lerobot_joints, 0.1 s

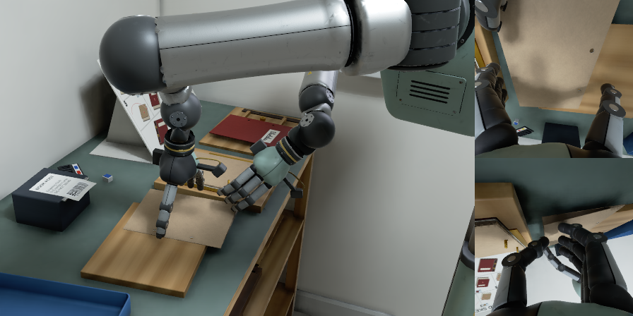R joints 67 17 -121 117 -6 -69 27, 411 90 58, 60 39 -70, -41 90 16, 14, tips 0 -17 145, 23 15 147, 0 15 147, -23 15 147. L joints 82 42 -108 106 -63 -15 77, 487 188 50, 9 -7 -99, -27 96 -9, 126, tips 0 87 138, 23 -86 139, 0 -87 139, -23 -87 139. Torso joints 815. Base. Camera -74 935 654, 44 -77 -46, -86 -51 5
{"right_j1.pos": 67.4, "right_j2.pos": 17.3, "right_j3.pos": -120.5, "right_j4.pos": 117.2, "right_j5.pos": -5.7, "right_j6.pos": -69.2, "right_j7.pos": 26.5, "right_grip.pos": 11, "right_thumb_x.pos": 0.0, "right_thumb_y.pos": -16.9, "right_thumb_z.pos": 144.6, "right_index_x.pos": 23.0, "right_index_y.pos": 15.5, "right_index_z.pos": 146.7, "right_middle_x.pos": 0.0, "right_middle_y.pos": 14.7, "right_middle_z.pos": 146.6, "right_ring_x.pos": -23.0, "right_ring_y.pos": 14.7, "right_ring_z.pos": 146.6, "left_j1.pos": 82.2, "left_j2.pos": 42.1, "left_j3.pos": -108.0, "left_j4.pos": 106.4, "left_j5.pos": -62.9, "left_j6.pos": -15.2, "left_j7.pos": 77.3, "left_grip.pos": 100, "left_thumb_x.pos": 0.0, "left_thumb_y.pos": 87.3, "left_thumb_z.pos": 138.1, "left_index_x.pos": 23.0, "left_index_y.pos": -86.5, "left_index_z.pos": 139.0, "left_middle_x.pos": 0.0, "left_middle_y.pos": -86.8, "left_middle_z.pos": 139.2, "left_ring_x.pos": -23.0, "left_ring_y.pos": -86.6, "left_ring_z.pos": 138.9, "t1.pos": 815.4, "forward.pos": 0.0, "left.pos": 0.0, "turn_left.pos": 0.0}

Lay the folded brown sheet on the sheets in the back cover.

{"right_j1.pos": 67.5, "right_j2.pos": 17.3, "right_j3.pos": -120.8, "right_j4.pos": 117.2, "right_j5.pos": -5.5, "right_j6.pos": -69.2, "right_j7.pos": 26.6, "right_grip.pos": 11, "right_thumb_x.pos": 0.0, "right_thumb_y.pos": -17.0, "right_thumb_z.pos": 144.6, "right_index_x.pos": 23.0, "right_index_y.pos": 15.1, "right_index_z.pos": 147.1, "right_middle_x.pos": 0.0, "right_middle_y.pos": 14.6, "right_middle_z.pos": 146.3, "right_ring_x.pos": -23.0, "right_ring_y.pos": 14.6, "right_ring_z.pos": 146.3, "left_j1.pos": 81.9, "left_j2.pos": 39.6, "left_j3.pos": -108.6, "left_j4.pos": 105.2, "left_j5.pos": -64.1, "left_j6.pos": -16.7, "left_j7.pos": 78.9, "left_grip.pos": 100, "left_thumb_x.pos": 0.0, "left_thumb_y.pos": 92.3, "left_thumb_z.pos": 134.2, "left_index_x.pos": 23.0, "left_index_y.pos": -90.8, "left_index_z.pos": 136.3, "left_middle_x.pos": 0.0, "left_middle_y.pos": -90.7, "left_middle_z.pos": 136.4, "left_ring_x.pos": -23.0, "left_ring_y.pos": -90.0, "left_ring_z.pos": 136.2, "t1.pos": 815.3, "forward.pos": 0.0, "left.pos": 0.0, "turn_left.pos": 0.0}
